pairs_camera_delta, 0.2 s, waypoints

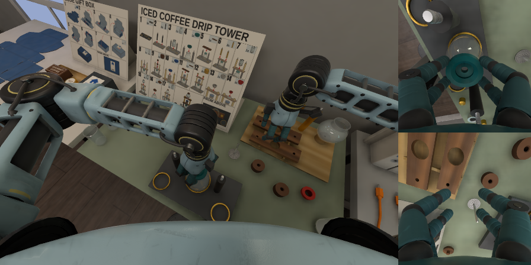R 239 -5 526, 0 53 85, -17 83 -52, 39, tips 18 -28 131, 19 28 131, -19 27 131, -19 -27 131. L -4 111 468, 0 53 85, 71 -60 38, 42, tips 19 28 130, 19 -29 131, -19 -30 131, -19 30 131. Base. Head 0 58. Camera 1335, 0 -53 -85

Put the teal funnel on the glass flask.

R: position x=+0 y=+0 z=+0 rotation rx=+0.0 ry=+0.1 rz=-0.1 grip=+1 thumb thumb_x=+0 thumb_y=+0 thumb_z=+0 index index_x=+0 index_y=+1 index_z=+0 middle middle_x=+0 middle_y=+0 middle_z=+0 ring ring_x=+0 ring_y=+0 ring_z=+0 | L: position x=+0 y=+0 z=+0 rotation rx=-0.1 ry=+0.0 rz=+0.0 grip=+11 thumb thumb_x=+0 thumb_y=+8 thumb_z=+0 index index_x=+0 index_y=-8 index_z=+0 middle middle_x=+0 middle_y=-8 middle_z=+0 ring ring_x=+0 ring_y=+8 ring_z=+0 | base forward=+0 left=+0 turn_left=+0.0 | head pan=-0.1 tilt=-0.1
